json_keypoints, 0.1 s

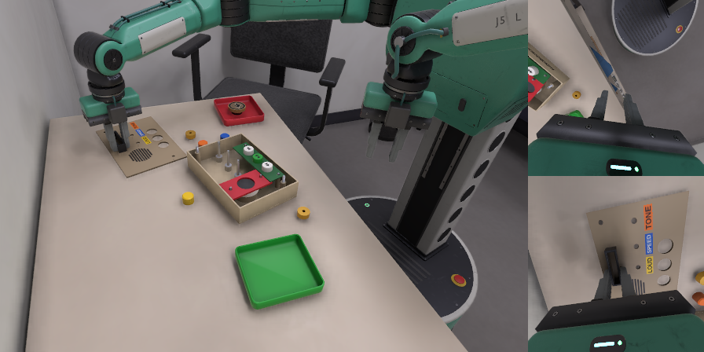R 770 -341 18, 1 0 -100, -100 -4 -1, 17. L 400 83 133, 0 0 -100, -65 76 0, 30. Base. Camera 902 397 506, -46 -62 -63, -83 56 6
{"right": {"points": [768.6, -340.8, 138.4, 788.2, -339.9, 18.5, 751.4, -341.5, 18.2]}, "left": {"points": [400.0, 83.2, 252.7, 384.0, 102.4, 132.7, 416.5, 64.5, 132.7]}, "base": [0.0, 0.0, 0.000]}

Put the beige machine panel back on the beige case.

{"right": {"points": [768.2, -341.2, 146.0, 779.5, -340.7, 26.1, 759.5, -341.6, 25.9]}, "left": {"points": [400.1, 83.4, 252.6, 384.1, 102.5, 132.6, 416.5, 64.6, 132.6]}, "base": [0.0, -0.1, 0.000]}
